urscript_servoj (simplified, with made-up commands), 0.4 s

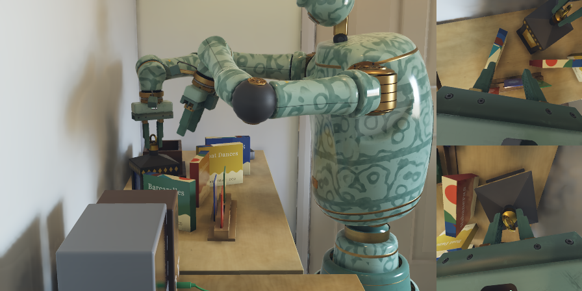R joints 105 20 -94 69 -120 108 87, 603 -123 941, -1 1 -100, 96 28 -1, 26. L joints 99 27 -74 111 -142 112 17, 510 47 1016, 35 -18 -92, -47 -88 -1, 51. Torso joints 256. Base. Camera 554 1550 1310, -8 -97 -22, -100 8 0
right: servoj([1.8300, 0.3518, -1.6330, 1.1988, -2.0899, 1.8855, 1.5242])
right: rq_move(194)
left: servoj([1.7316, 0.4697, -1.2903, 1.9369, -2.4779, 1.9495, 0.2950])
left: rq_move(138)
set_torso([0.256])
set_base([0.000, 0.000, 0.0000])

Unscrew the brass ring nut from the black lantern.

right: servoj([1.8758, 0.3509, -1.7184, 1.2034, -1.9932, 1.8160, 0.6989])
right: rq_move(252)
left: servoj([1.7331, 0.4681, -1.2905, 1.9348, -2.4775, 1.9502, 0.2942])
set_base([0.000, 0.000, 0.0001])
